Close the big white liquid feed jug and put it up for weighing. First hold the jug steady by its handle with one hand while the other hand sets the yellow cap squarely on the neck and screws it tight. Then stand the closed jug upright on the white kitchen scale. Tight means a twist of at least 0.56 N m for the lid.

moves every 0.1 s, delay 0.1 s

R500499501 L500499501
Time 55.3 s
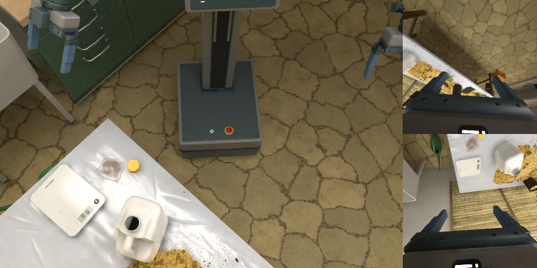C567 R407681377465576446577490437110e360672458 L621705376492591459600507497110e678641470

hold
R499500499499502498500
R497500496497506496500e500494503
R495501491495510492500e501487507
R493502486492515489500e501478511
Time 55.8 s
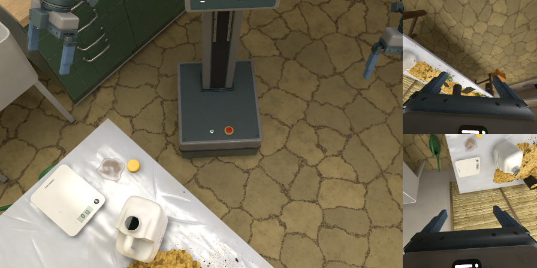C567 R406681375465576445572484432110e360670459 L620705375492591459600507497110e678640470

R491503481490519486500
R490504476488522483500
R489504472486524481500
R488504468484526480500
R487505464483527478500
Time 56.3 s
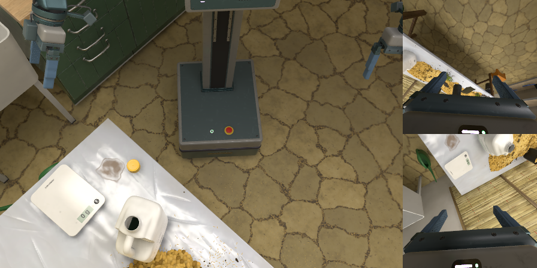C567 R402683365465575443545460420110e362656463 L621705376492591459600507497110e678640470

R488506461482527477500
R491506458481526477500
R494507457482525477500
R497508457483522477500
R502509459484519477500
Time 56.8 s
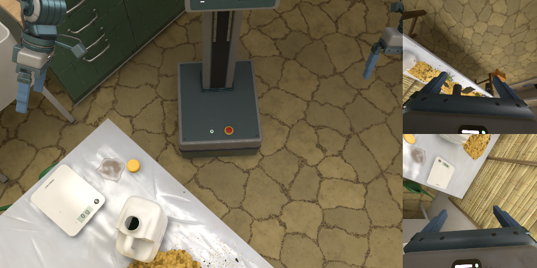C567 R398687347466570437496432427110e370633459 L621705376493591459600507497110e678640470

R505510461485516478500
R507511465488513480500
R509511469490511482500
R510510474492508484500
R510509480494506487500
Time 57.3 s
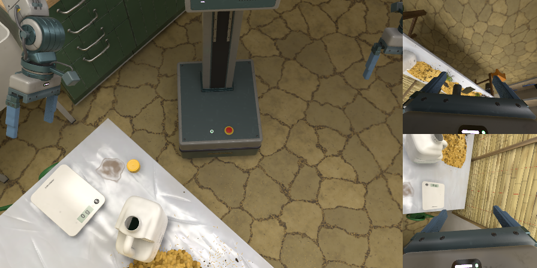C567 R401691333472567432466427441110e380619448 L621705375492591459600507497110e678640470

R508507486496504490500
R505504492
hold
hold
hold
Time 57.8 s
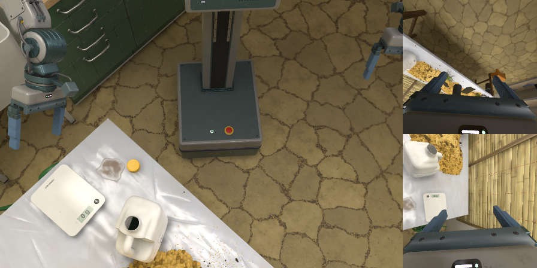C567 R402693330475567430460428444110e383616443 L621705375492591459600507497110e678640470

hold
hold
hold
R499498502
R499497503
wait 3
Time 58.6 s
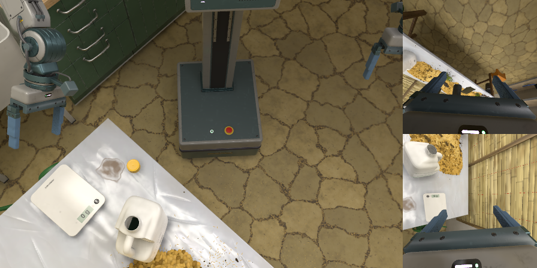C567 R402693331475567430460427444110e383617444 L620705376492591459600507497110e678640470

R500499501
hold
hold
R494503505500502498500 L502501501501498503500
R488508509500503496497 L504504500501496506496
R481515514500505494500 L507507499502493509500
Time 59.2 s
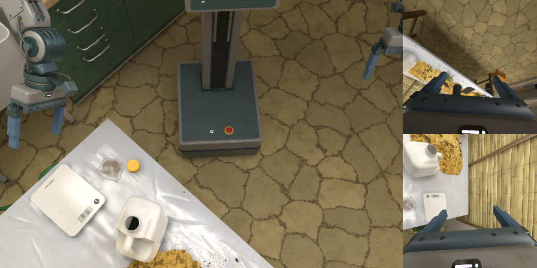C567 R401693331475568431458428445110e380620445 L621705375492591459600509498110e679644470

R478520517499507492495 L509510497503491512494
R478524518499509491500 L508513496505490513500e516600489
R481527517500509491500 L506515494506490514497e509594483
R485527514500509491500 L504516493506490513500e503558488
R488526511500509492496 L502516492506490513500e500543491
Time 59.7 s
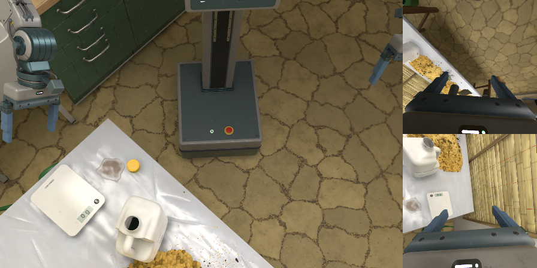C567 R393703338476570433444434450105e364650454 L624710373480591463596526513101e685678466

R491523509500508492500 L500516491506490513500
R494520508500507493500e490572501 L497516489506489514496
R498519506500507494500 L494518485507488515500
R501517504500506495497e499550498 L492520481508488515500
R503516503500506495500e500553495 L488522476510487516500
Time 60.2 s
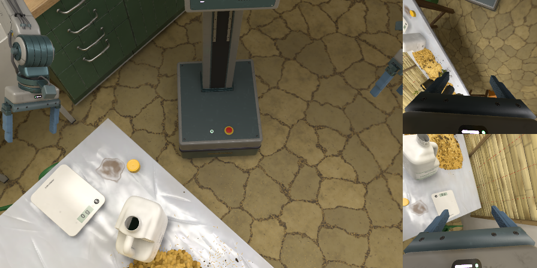C567 R391711340477572435434439456098e360676455 L623716368469589467587541528097e681705457

R505516502500506494500 L483523472511487517495
R506516501500507493500 L478522469512486518500
R508518500500508493496 L474522466512486518500
R510519498500509492500 L470521464512486517500
R514520496499510492500 L467521461513487517496
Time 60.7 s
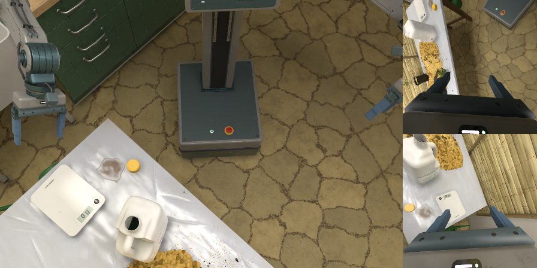C567 R393718340477574437425445463094e364702450 L615726356454585474568553551092e662735438

R518520492499511491500 L463520459514487517500
R521521489500512490497 L459520457514487517500
R525520484500513489500 L455520455515488516500
R529519481500514488500 L451519454515488516495
R534517477500516487500 L448518454515489516500
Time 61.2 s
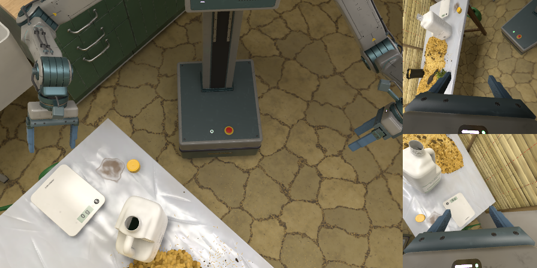C567 R400727335478577440413456476091e380733436 L599734339439577481545554572083e636750418

R538516474500516487496 L445517455516489516500
R543514470500517487500 L443517457516489515500
R547512466500518487500 L441516459516490514496
R552509463500519487500 L439515461516490513500
R556508460500520486497 L437514463515491513500
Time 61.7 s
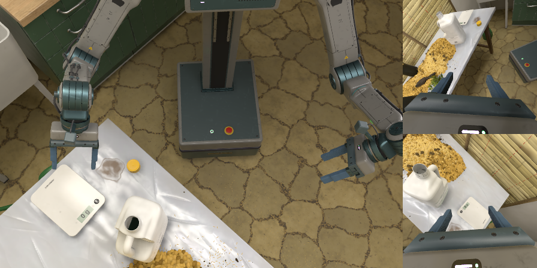C567 R416733323479581445404473498087e413752413 L577742322426566487523542588079e610754404

R560506460500520486500 L435513465515491513500
R561504460500520487500 L434513468516492513495
R562501463500519488500 L433512471516492513500
R561499465500518489496 L432512474517492513500
R554498471500516490500 L432511477516493512500
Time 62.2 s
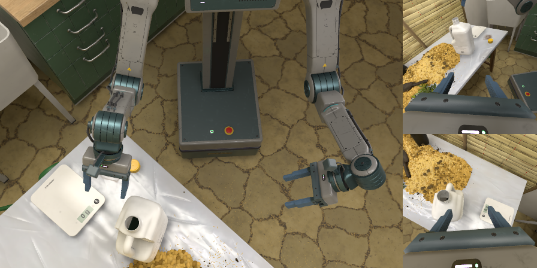C567 R441736305480585451404493527080e448753395 L547748307416553493505521598074e589751396

R545497477500514492500 L433510480516494512496
R530497486500509494500 L441508484514495510500
L451506488512495508500
L468504493508496505500
R502498501 L483501497
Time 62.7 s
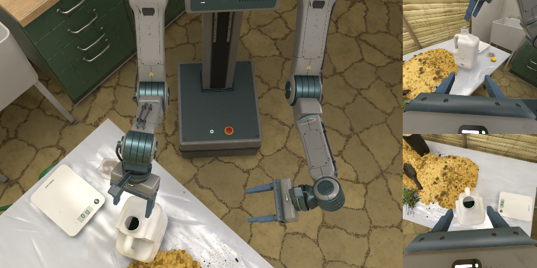C567 R453736298481587454408500539080e461749390 L525752301410543497497502600070e576747392

L493499500502499501500
hold
hold
L501499501
hold
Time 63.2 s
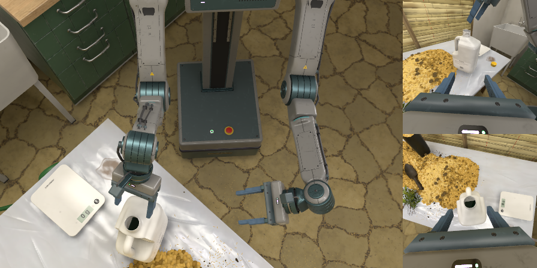C567 R453736298481587454408500539080e461749390 L523752301410543497496500600070e575747392

hold
L501498502
L502497502
hold
L501498502
hold
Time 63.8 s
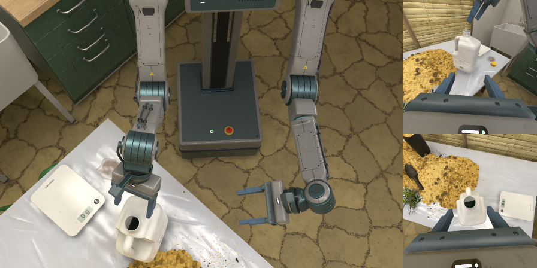C567 R453736298481587454408500539080e461749390 L523752301410543497496500600070e575747392

hold
R498508496500500500494
R496519491500500500488
R493532486
R492538482
R492537483
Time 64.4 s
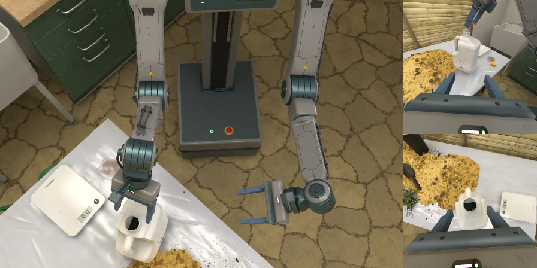C567 R451744294481587454408500539080e459751391 L523752301410543497496500600070e575747392

R494530485
R496519491
hold
R500502500
R500499501500500500460
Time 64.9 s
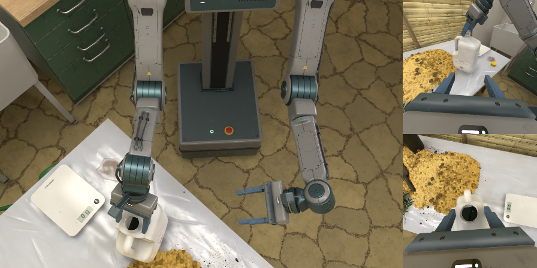C567 R449752290481587454408500539068e458752392 L523752301410543497496500600070e575747392

R501498501500500500460
R500498501500500500460
R500498501500500500490
R500498501500500500490
R500498501499500500490
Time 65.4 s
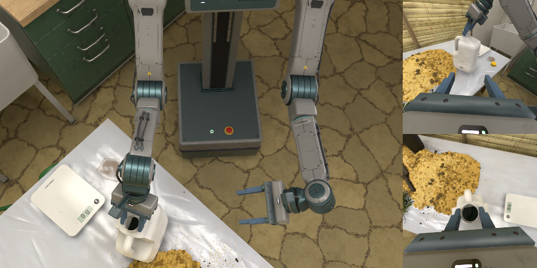C567 R449752290481587454408500539042e458752392 L523752301410543497496500600070e575747392

hold
hold
hold
hold
hold
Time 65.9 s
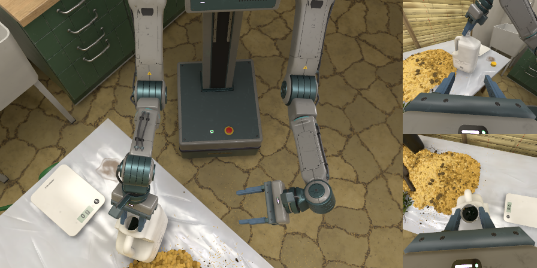C567 R449752290481587454408500539042e458752392 L523752301410543497496500600070e575747392

hold
hold
hold
R500487501
R500476501500500500500
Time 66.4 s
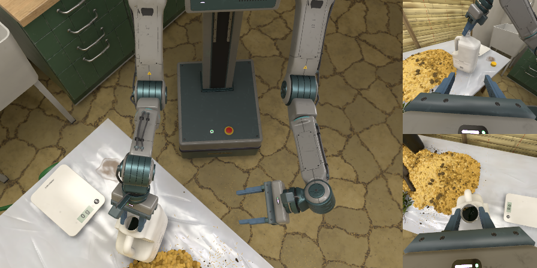C567 R449752290481587454408500539042e458752392 L523752301410543497496500600070e575747392

R501467503501495500500
R504462505503490501500
R507467509504484501500
R509477510505480501500
R509487510505478501500
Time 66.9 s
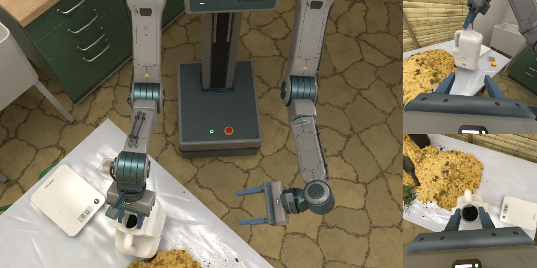C567 R451743291487589457403498525042e456747388 L523752301410543497496500600070e575747392

R508493509506477501500
R508495509505476501500
R509495509504476500500
R509495510504476500500
R509494510504476500500
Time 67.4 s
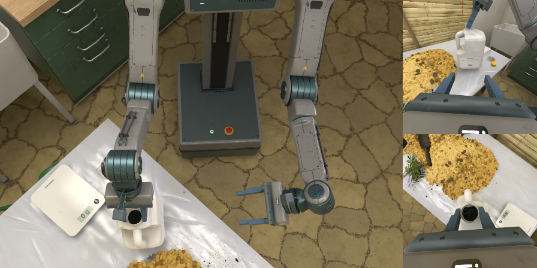C567 R454743293501592462400498492042e452746387 L523752301410543497496500600070e575747392

R509494510504475500500
R509494510503475500500
R509494509502475499500
R508494509501476498500
R508494510500476498500
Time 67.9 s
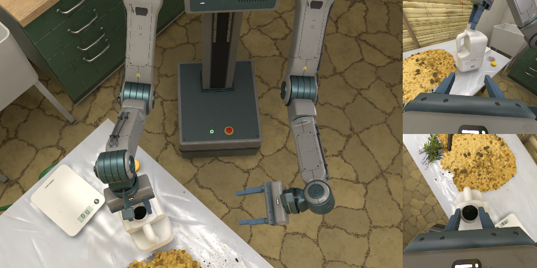C567 R457743296516594469410501456042e449745386 L523752301410543497496500600070e575747392

R508493510500476498500
R508493510499476498500
R509493510498476497500
R509494510497476496500
R509494510497476496500
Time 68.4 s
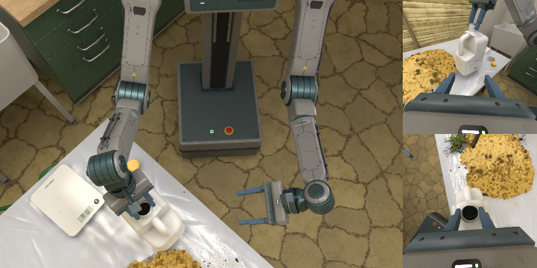C567 R461743299530592476430504429042e445744387 L523752301410543497496500600070e575747392

R508494510496476496500
R508493509495476496500 L500498502499500500497
R508493509495476496500 L492502502
R508494509495477495500 L481507502
R507500509495480495500 L467514501
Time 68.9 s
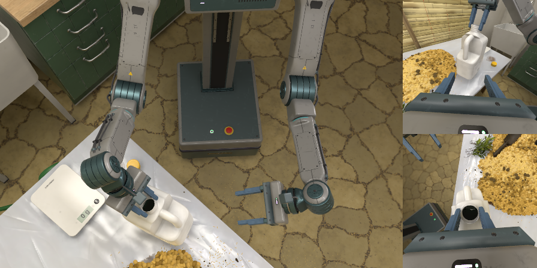C567 R463742301541589482455503411042e442744387 L521753301410543497496500600067e573747392

R506507507495484495500 L456519500500500500489
R504513506496490496500 L449522499
R502516504 L449522500
R501517504 L457518500
R501515503 L468513501
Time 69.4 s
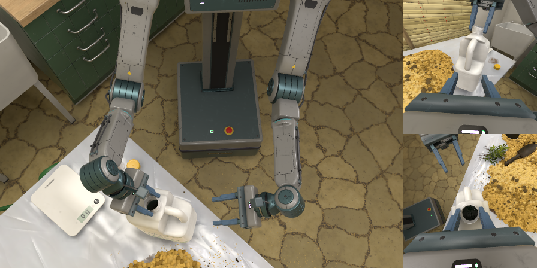C567 R465750303547587484468500405042e441747390 L501763300410543497496500600056e562745392

R501509503 L481507502
L492503502500500500497
hold
L499499501500500500497
R500502501
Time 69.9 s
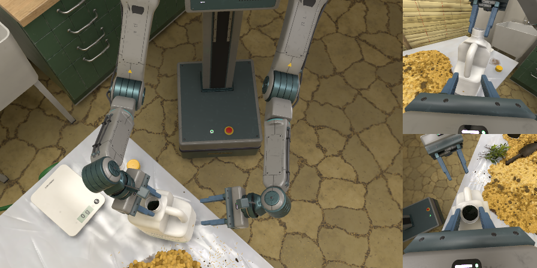C567 R465751303547586483468499405042e441748391 L497764300410543497496500600053e560743392

hold
hold
hold
hold
hold
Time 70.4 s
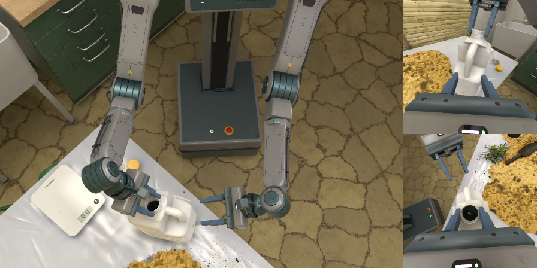C567 R465751303547586483468499405042e441748391 L497764300410543497496500600053e559744392

hold
hold
hold
hold
hold
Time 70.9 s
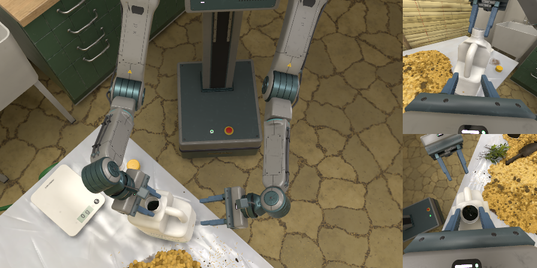C567 R465751303547586483468499405042e441748391 L497764300410543497496500600053e559744392

hold
hold
hold
hold
hold
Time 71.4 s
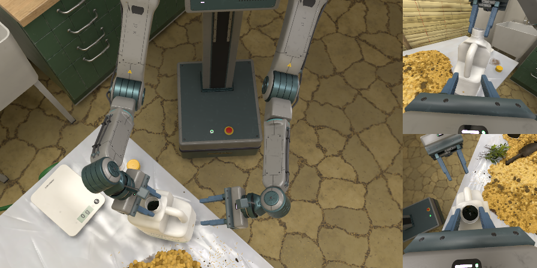C567 R465751303547586483468499405042e441748391 L497764300410543497496500600053e559744392

hold
hold
hold
hold
hold
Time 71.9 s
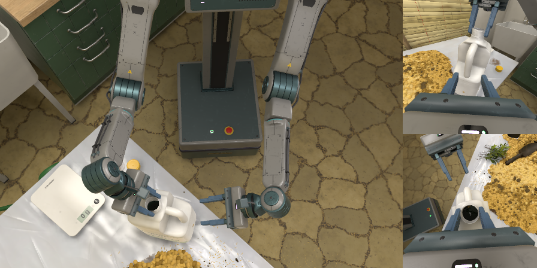C567 R465751303547586483468499405042e441748391 L497764300410543497496500600053e559744392

hold
hold
hold
hold
hold
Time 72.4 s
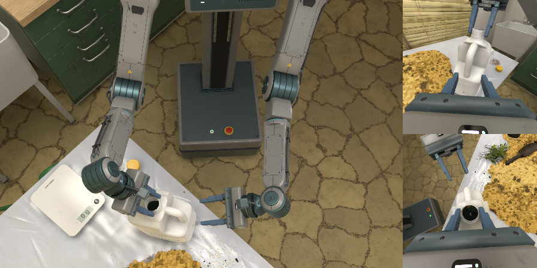C567 R465751303547586483468499405042e441748391 L497764300410543497496500600053e559744392

hold
hold
hold
hold
hold
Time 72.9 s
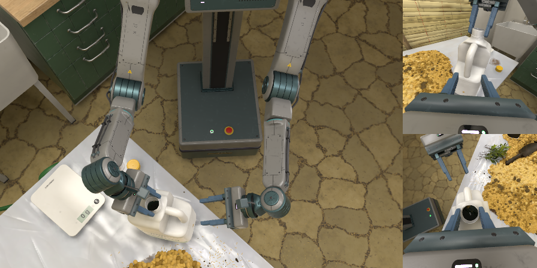C567 R465751303547586483468499405042e441748391 L497764300410543497496500600053e559744392

hold
hold
hold
hold
hold
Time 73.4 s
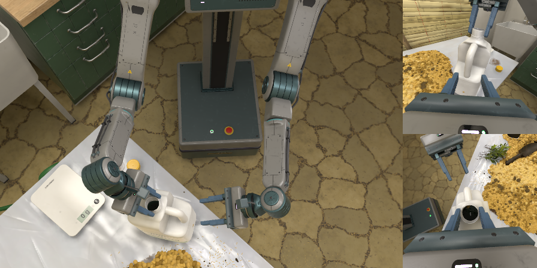C567 R465751303547586483468499405042e441748391 L497764300410543497496500600053e559744392

hold
hold
hold
hold
hold
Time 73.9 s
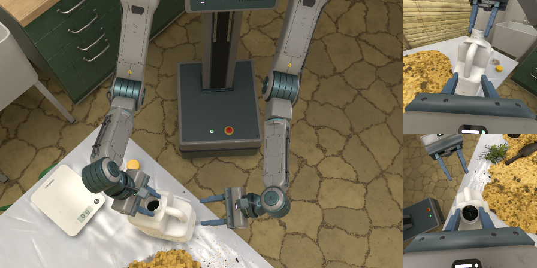C567 R465751303547586483468499405042e441748391 L497764300410543497496500600053e559744392

hold
hold
hold
hold
hold
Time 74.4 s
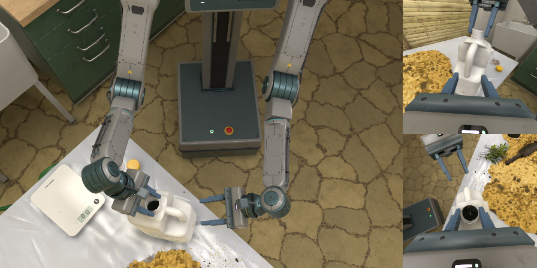C567 R465751303547586483468499405042e441748391 L497764300410543497496500600053e559744392

hold
hold
hold
hold
hold
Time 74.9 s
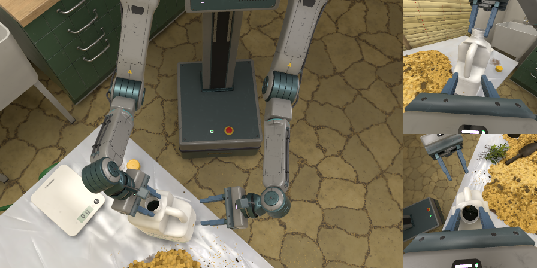C567 R465751303547586483468499405042e441748391 L497764300410543497496500600053e559744392

hold
hold
hold
hold
hold
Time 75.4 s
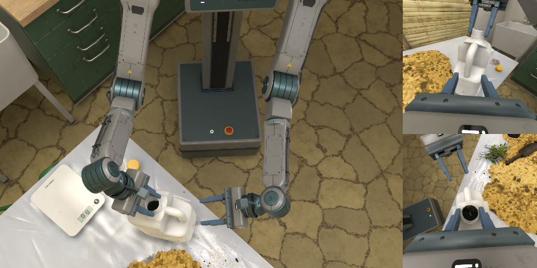C567 R465751303547586483468499405042e441748391 L497764300410543497496500600053e559744392

hold
hold
hold
hold
hold
